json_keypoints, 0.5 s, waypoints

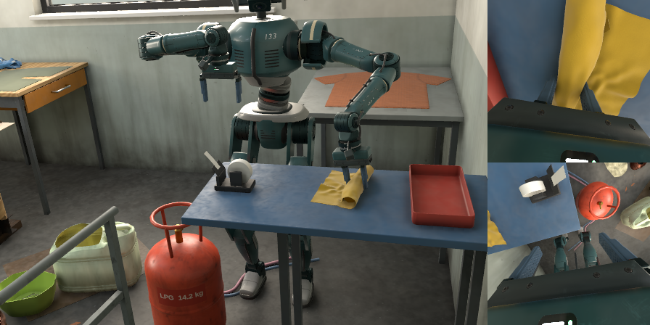R 415 -32 267, 0 0 -100, 0 -100 0, 110. L 489 433 23, 3 17 -98, -12 -98 -18, 42. Base. Camera 1977 624 769, -86 -33 -40, -33 94 -7
{"right": {"points": [414.5, -31.9, 387.3, 414.6, 33.1, 267.3, 414.6, -96.9, 267.3]}, "left": {"points": [485.1, 411.8, 141.0, 485.0, 402.5, 17.4, 492.4, 462.9, 28.3]}, "base": [0.0, 0.0, 0.000]}

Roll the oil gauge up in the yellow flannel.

{"right": {"points": [415.4, -31.2, 387.3, 415.5, 33.8, 267.3, 415.4, -96.2, 267.3]}, "left": {"points": [483.2, 391.9, 132.0, 485.9, 410.1, 10.6, 491.5, 458.3, 29.1]}}
